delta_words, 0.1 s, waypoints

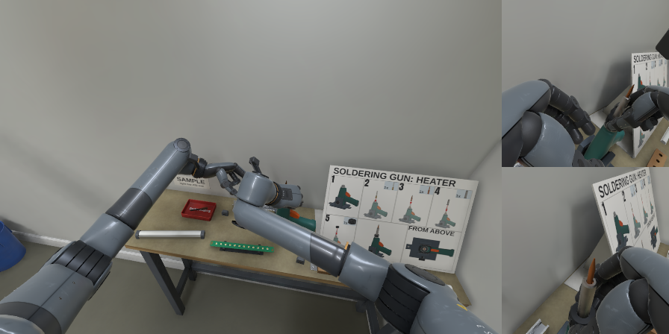R 109 542 498, -3 88 47, 100 0 6, 23, tips 16 27 123, 25 66 124, 6 66 124, -13 41 58. L -27 504 504, 63 57 -52, -64 1 -77, 28, tips 17 -25 124, 25 -69 125, 6 -69 125, -13 -40 66. Base. Camera 709, 0 63 77, 100 0 0

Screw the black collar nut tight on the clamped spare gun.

R up 1 tipnear 1 ccw 8 open 5t501497500i500503500m500503500r500500500 L right 0 close 1t500500500i500500500m500500500r500500500 B500500500
